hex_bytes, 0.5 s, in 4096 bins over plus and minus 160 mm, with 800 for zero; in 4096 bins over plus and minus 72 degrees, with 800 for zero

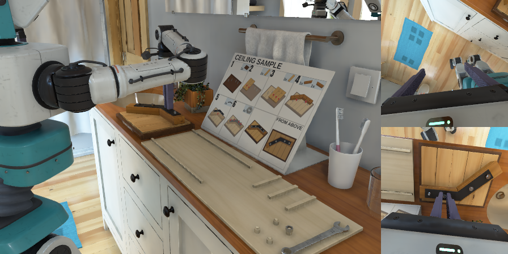R -86 362 1174, 0 100 0, -46 0 89, 12. L -649 215 1182, 1 100 0, 90 0 -43, 128. Base. Camera 439, 0 36 93, 100 1 0

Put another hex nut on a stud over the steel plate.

7FF7FC8038027FFE1DEB1800800800800800800000800800800
